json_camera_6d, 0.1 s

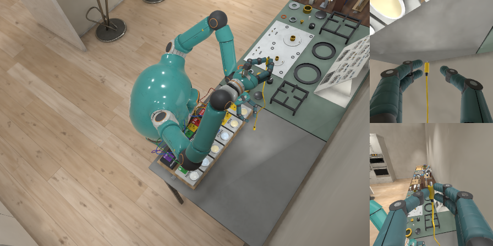R 290 -217 1000, 73 -60 32, 68 59 -44, 6, tips 0 -12 145, 12 12 147, -12 12 146. L 353 -31 1507, 46 87 16, 88 -47 3, 35, tips 0 26 146, 12 -25 147, -12 -25 147. Base. Camera 1475, -13 -47 -87
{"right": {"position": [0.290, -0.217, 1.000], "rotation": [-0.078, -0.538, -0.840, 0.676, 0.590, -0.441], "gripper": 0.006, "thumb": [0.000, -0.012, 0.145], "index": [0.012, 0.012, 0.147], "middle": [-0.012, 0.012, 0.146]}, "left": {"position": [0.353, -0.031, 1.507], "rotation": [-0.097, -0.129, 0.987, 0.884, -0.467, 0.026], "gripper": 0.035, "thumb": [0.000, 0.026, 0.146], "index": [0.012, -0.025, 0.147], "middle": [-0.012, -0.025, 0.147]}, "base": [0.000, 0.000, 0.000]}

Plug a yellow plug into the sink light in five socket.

{"right": {"position": [0.290, -0.216, 1.000], "rotation": [-0.078, -0.538, -0.840, 0.676, 0.590, -0.441], "gripper": 0.000, "thumb": [0.000, 0.005, 0.137], "index": [0.012, -0.002, 0.141], "middle": [-0.012, -0.001, 0.141]}, "left": {"position": [0.357, -0.011, 1.500], "rotation": [-0.102, -0.106, 0.989, 0.887, -0.460, 0.042], "gripper": 0.030, "thumb": [0.000, 0.025, 0.146], "index": [0.012, -0.024, 0.147], "middle": [-0.012, -0.023, 0.147]}, "base": [0.000, 0.000, 0.000]}
